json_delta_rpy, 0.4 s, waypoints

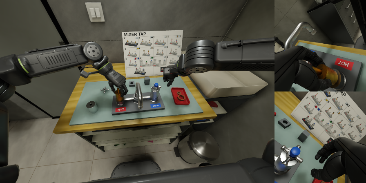R 447 -189 143, 0 0 -100, 100 -1 0, 20, tips 13 23 105, 20 56 105, 5 56 105, -8 34 55, -18 33 50. L 436 52 103, 0 1 -100, 50 87 1, 29, tips 15 -18 105, 20 -59 106, 5 -59 105, -9 -36 47, -18 -36 43. Base. Head -6 48. Camera 131 -9 444, 67 -7 -74, -10 -99 0

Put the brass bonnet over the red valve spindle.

{"right": {"position": {"x": 0.4, "y": 0.2, "z": -0.1}, "rotation": {"roll": -0.1, "pitch": 0.1, "yaw": 0.0}, "thumb": {"thumb_x": 0.5, "thumb_y": 0.0, "thumb_z": 0.3}, "index": {"index_x": -0.1, "index_y": 0.5, "index_z": -0.2}, "middle": {"middle_x": 0.0, "middle_y": -0.2, "middle_z": -0.1}, "ring": {"ring_x": 0.0, "ring_y": 0.1, "ring_z": 0.2}, "little": {"little_x": 0.2, "little_y": 0.1, "little_z": -0.3}}, "left": {"position": {"x": 0.5, "y": 0.4, "z": -1.8}, "rotation": {"roll": -0.4, "pitch": 0.3, "yaw": 4.0}, "grip": 0.43, "thumb": {"thumb_x": -0.6, "thumb_y": 3.6, "thumb_z": 0.1}, "index": {"index_x": 0.1, "index_y": -2.6, "index_z": 0.1}, "middle": {"middle_x": 0.0, "middle_y": -3.5, "middle_z": 0.1}, "ring": {"ring_x": -0.2, "ring_y": -0.2, "ring_z": -0.2}, "little": {"little_x": 0.3, "little_y": 0.0, "little_z": 0.0}}, "base": {"forward": 0.1, "left": 0.0, "turn_left": 0.0}}
